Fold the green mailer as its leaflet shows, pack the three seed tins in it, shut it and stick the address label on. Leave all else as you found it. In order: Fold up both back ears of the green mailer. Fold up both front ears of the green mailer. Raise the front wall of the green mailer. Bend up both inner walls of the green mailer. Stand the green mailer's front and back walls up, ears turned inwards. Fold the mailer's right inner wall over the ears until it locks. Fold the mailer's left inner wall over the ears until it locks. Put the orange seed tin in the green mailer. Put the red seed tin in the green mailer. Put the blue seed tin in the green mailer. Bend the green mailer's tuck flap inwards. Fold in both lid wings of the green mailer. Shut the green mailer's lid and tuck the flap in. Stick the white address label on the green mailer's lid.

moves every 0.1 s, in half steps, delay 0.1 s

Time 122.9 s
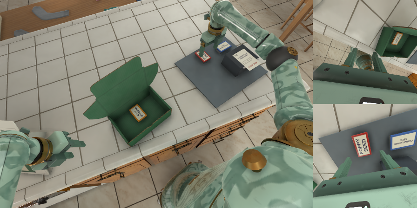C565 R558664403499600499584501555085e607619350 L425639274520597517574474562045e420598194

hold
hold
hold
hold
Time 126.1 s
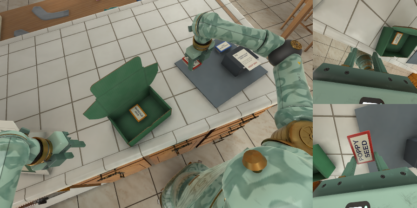C565 R535650367500600501581499558051e604611351 L425639274520597517574474562045e420598194

R409494400499498502500
R405498402499496502500e405494501
R402500405e397498495
R401500409e394494486
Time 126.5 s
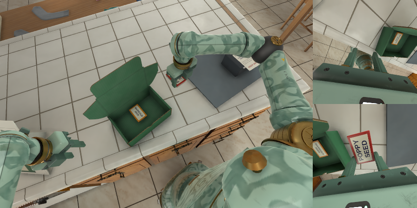C565 R515650345500600501580499560051e586609352 L425639274520597517574474562045e420598194

R400498411e387490476
R399498409500498503500e389492467
R399500409e390494457
R400500411499498502500e389496446
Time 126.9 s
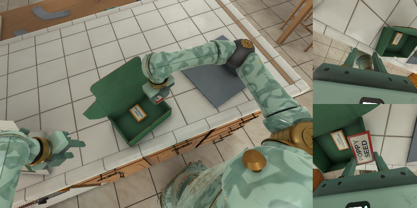C565 R494650325501600500579499561051e562607347 L425639274520597517574474562045e420598194

R402502412e400498439
R412520421500498503500e409512437
R429542435e431530445
R460564461e465548468
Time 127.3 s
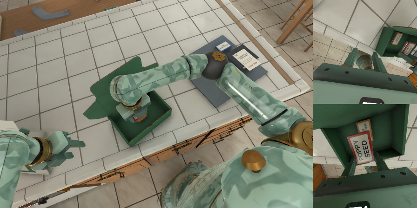C565 R473653307501600500579499562051e540607334 L425639274520597517574474562045e420598194

R485580487
R498588499
R502584501
R500562500
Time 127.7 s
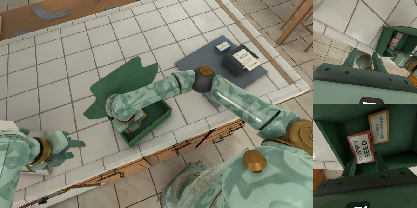C565 R468669302500600500578500562051e535618329 L425639274520597517574474562045e420598194

R501538498
R503518500
R503506500500500500510
R503506500500500500508
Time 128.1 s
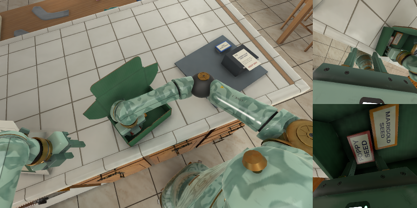C565 R467678302500600500578500562051e536624329 L425639274520597517574474562045e420598194

hold
hold
hold
hold
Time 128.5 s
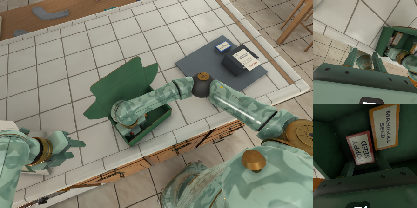C565 R468679302500600500578500562059e536625329 L425639274520597517574474562045e420598194

hold
R500442500
R503386503500502500503
R518374515500506500500e512418520
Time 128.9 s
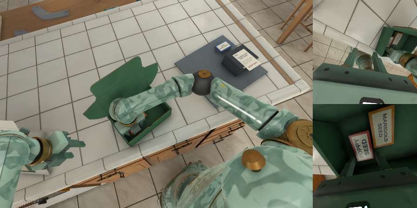C565 R467670302499600500579501562059e536622329 L425639274520597517574474562045e420598194

R540392534500512500500e533430533
R569434561500522500500e566452553
R592474580500528497505e595474564
R603494589498532499500e609490563
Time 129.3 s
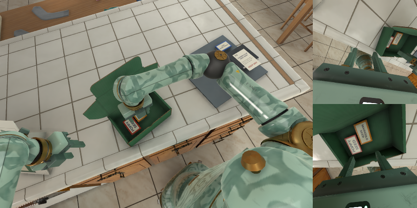C565 R481652314499600500587501549067e549606341 L425639274520597517574474562045e420598194

R604496590498534499500e614494554
R604496590500534497500e616496543
R604496590500534497505
R604498590500534497500
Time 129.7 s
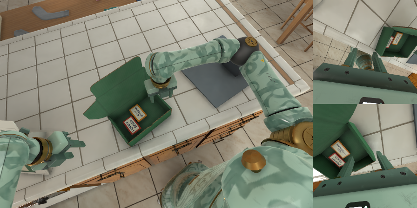C565 R503651334499600500597501526072e574605351 L425639274520597517574474562045e420598194

R604498590500534497503
R603498592500536497500
R600498595501538498500e598506496
R598500598501540498500e589512491
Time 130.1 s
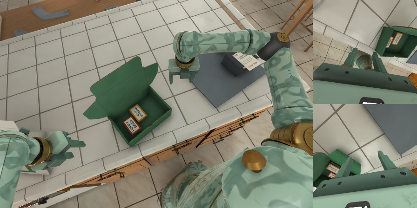C565 R522651352499600500600501503075e592605352 L425639274520597517574474562045e420598194

R595502598500542500504
R594504600498546499500
R591504603500548497500
R591504603501546498500
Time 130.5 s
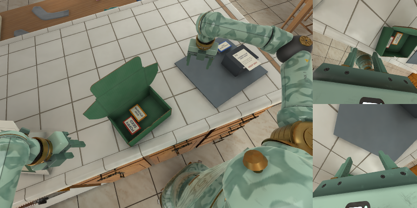C565 R545652377499600499594500466079e612607349 L425639274520597517574474562045e420598194

R590504602501546498503
R591504603501548498500
R591504603501548498500
R590504602503548500500
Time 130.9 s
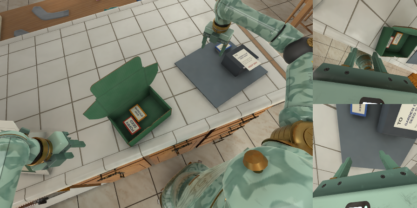C565 R562653397500600499579500439082e615607348 L425639274520597517574474562045e420598194

R586512599503544500503
R578544584501536498500
R562572563503526497500
R536554535
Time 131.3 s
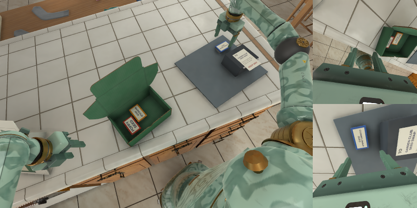C565 R580662417499600498556499417085e607610350 L425639274520597517574474562045e420598194

R511518512504504498500
R502500501
hold
R498502499500500500491
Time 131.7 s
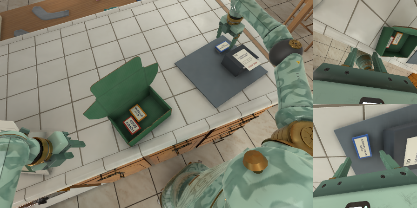C565 R582664419500600500554500416085e606611350 L425639274520597517574474562045e420598194

R493520496
R488538495500500500496
R490542497
R494538498
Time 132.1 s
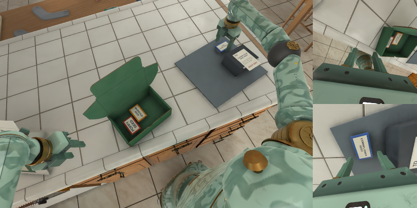C565 R580670418500600500554500416072e606613350 L425639274520597517574474562045e420598194

R498534499
R501528498502500501468
R501516498
hold
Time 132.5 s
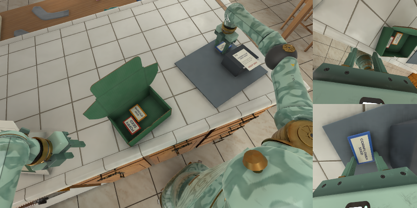C565 R579676418500600500554500416051e605617350 L425639274520597517574474562045e420598194

hold
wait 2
R501450498
R498398496500498500500
R482380477500488500500
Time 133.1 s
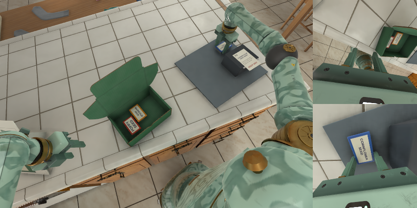C565 R579669418500600500554501416051e607613350 L425639274520597516574474562045e420598194

R462396452500478500500
R438436427498466499500
R423474409497454500500
R418492399497450500500e521492494
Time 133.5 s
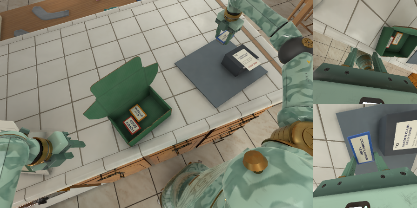C565 R571652409500600501567501425051e612608349 L425639274520597517574474562045e420598194

R415494397497450500500
R413492395497450500500
R413492395497450500500
R415494397499448502500
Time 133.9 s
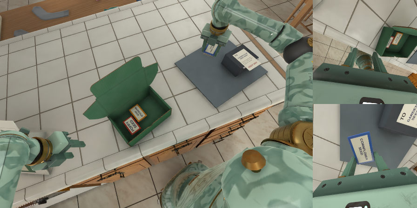C565 R553651387500600501589500455051e615607348 L425639274520597517574474562045e420598194

R413494398499448502500
R412494400498450499500
R410494398500452500500
R409496400499452502500
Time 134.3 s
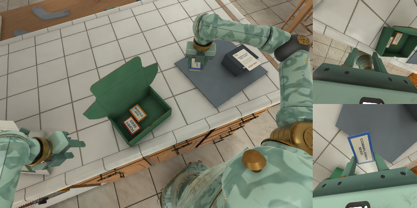C565 R535650365500600500600500492051e605606351 L425639274520597517574474562045e420598194

R408498401499452502500
R407500403500454500500e399504501
R405500404500456500500
R404502406499456502500
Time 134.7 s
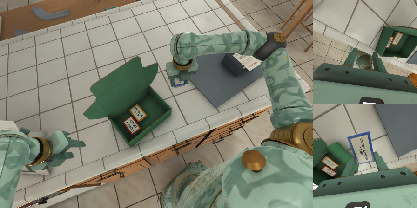C565 R512650341501600500595499531051e580605351 L425639274520597517574474562045e420598194

R407506411499456502500
R420522422500462503500e404526474
R435544437500470503500
R463566463500482503500
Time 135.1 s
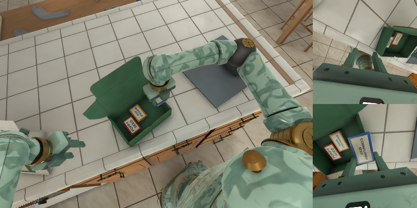C565 R493654323500600500582500558051e560610346 L425639274520597517574474562045e420598194

R486580486
R498586499
R502582501500500500500e505564494
R502562501
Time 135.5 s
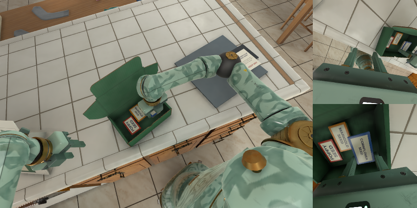C565 R490669320500600500578500562051e558620345 L425639274520597517574474562045e420598194

R502538501
R502516501
R503510500502500501510
R503510500500500500508
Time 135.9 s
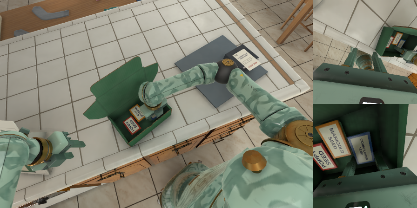C565 R490678320500600500578500562051e559626344 L425639274520597517574474562045e420598194

hold
hold
hold
hold
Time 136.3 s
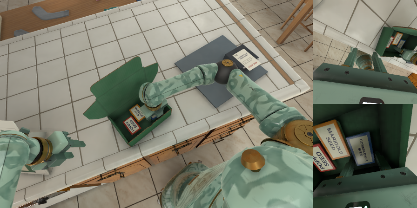C565 R490679320500600500578500562059e559627344 L425639274520597517574474562045e420598194

hold
R500498500 L501498498
R501486498e499456502 L501486498e501492498
R501468498502500501500e499412502 L501470498e504480501
R501456498e498398496 L503458497e506468500
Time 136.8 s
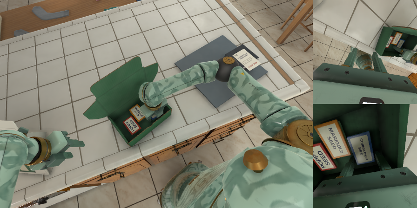C565 R490677320500600500578500562059e559624344 L425637274520597517574474562045e420598194

R501460498e498412493 L503460497e506466500
R500470500e496432492 L500472500e504474501
R500488500498500499500e497456495 L499490502
Re497480497 L500498503
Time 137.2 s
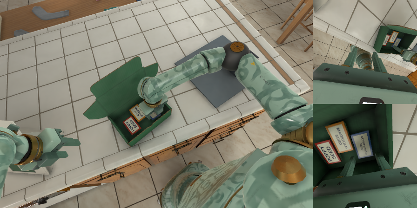C565 R490670320500600501578500562059e559604343 L425629274520597517574474562045e421591194

hold
hold
hold
R503444500500498500497 L507492514525524498500
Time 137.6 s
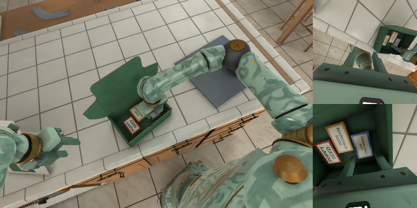C565 R490670320500600500578500562059e558602343 L425630274520597516574474562045e422591195

R506394505499494504494 L511486530551548496500
R519382521498474514500 L513482532560558493500
R532394540498448524497 L517480533562558492500
R545416556497430531500 L519480534560558493500
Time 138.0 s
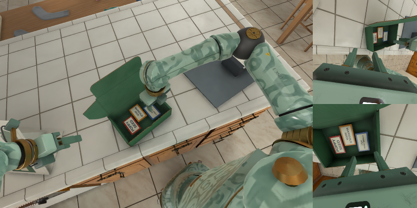C565 R494647324490599498564508577050e569592346 L428627281536583543588454514045e421600189

R551434564496420536497 L517480533562558495500
R551442567496414539500 L517478535562554495500
R548442567498414540500 L516474540565552494500
R529448574501416543500 L516466555569546498500
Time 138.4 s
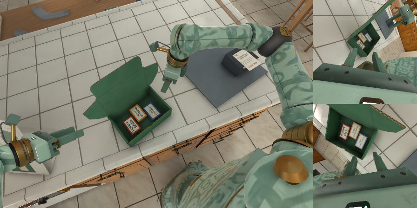C565 R503635337470594484510520597047e588598350 L431623288558561555582456463045e421608191

R504454582504418548500 L516460574574540502500e514560583
R471462590510424553500 L513452590576534504500e530572614
R448470590513432553497 L512454591571526502500e543564625
R461484556509460533497 L508472559544512501500e533536582
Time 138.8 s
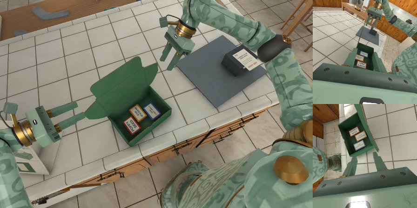C565 R501625355453580464448508585047e593605350 L434613305575529560565490424045e425621209

R486496517504488511500 L504490519516502500500
hold
hold
L502500501500500500500
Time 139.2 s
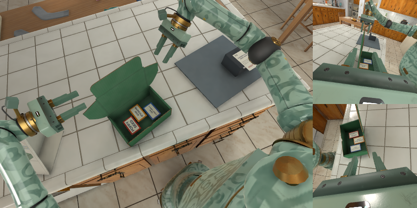C565 R497623359450576460438500578044e586607350 L435611309576521561562500422045e429625219

R500500503500500500500 L500500503
hold
hold
hold
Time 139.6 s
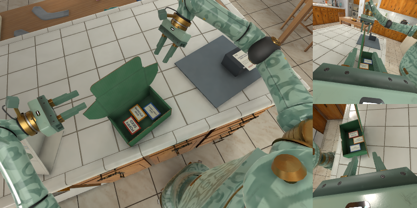C565 R497624359450576460438500578044e586607350 L435611310577521561562500422045e429625219

hold
hold
hold
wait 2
R486518491500498500493 L518504515498498499492
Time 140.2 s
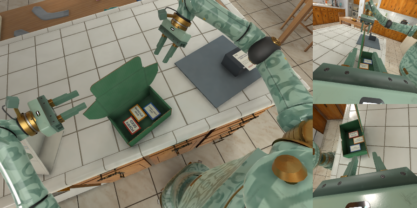C565 R497624359450576460438500578044e586607350 L435611310577521561562500422045e429625219

R472536484498498499486 L537510534497498497485
R465544483497498497500 L543514542497498497500
R466540484497498497500 L540510539
R479524488 L526504522500498500500
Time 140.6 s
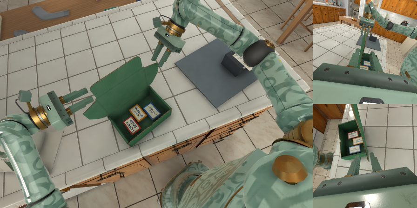C565 R491631357451576458436502577030e580611349 L443614317576521561563498422030e432628224

R495506493500500500470 L509500505500498500470
hold
L500500497
hold
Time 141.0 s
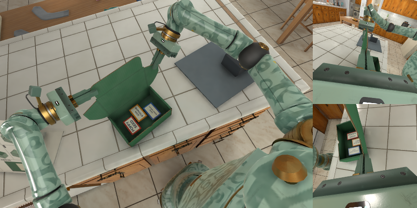C565 R489633355452576457436503577002e579612349 L445614319575521562564498423002e432628224

hold
hold
L509502486528500523500
L517504477557500548500
L518510473569502555500
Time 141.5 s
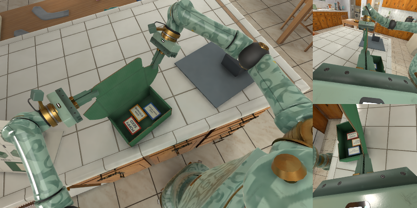C565 R489633355452576457436502577002e579612349 L446614318572521566564517425002e432631222

L516514474570502556500
L514520480572502558500
L513524482570502559500
L509528484569500558500
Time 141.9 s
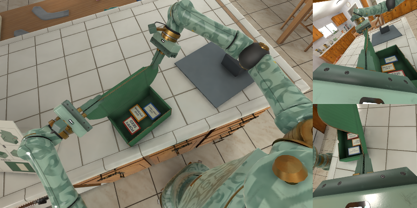C565 R489633355451576457436502577002e579612349 L450618313564513575538580454002e441649216

L506528487569500558500
L502530491569500558500
L498530496569500558500
L497530500570498559500
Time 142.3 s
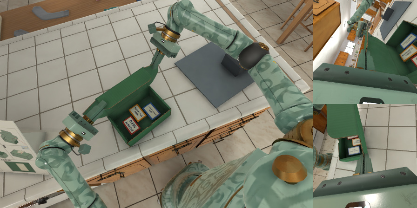C565 R489633355451576458436502577002e579612349 L451624311562501578503600496002e450658216

L496528502564498554500
L496516502540498534500
L498502499511498509516
L500486494474498478500
